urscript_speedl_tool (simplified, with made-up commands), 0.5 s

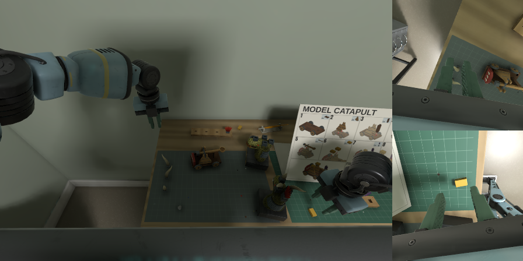R 404 571 212, -1 100 1, 18 1 -98, 42. L -153 470 471, -1 100 0, 98 1 20, 15. Base. Camera 643, 0 73 68, 100 0 0

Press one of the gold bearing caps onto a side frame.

right: speedl(in_tool([0.002, 0.002, 0.034, 0.00, 0.00, 0.02]), a=5)
right: rq_move(158)
left: speedl(in_tool([0.000, 0.000, 0.000, 0.00, 0.00, 0.00]), a=5)
left: rq_move(221)
set_base([0.000, 0.000, 0.000])
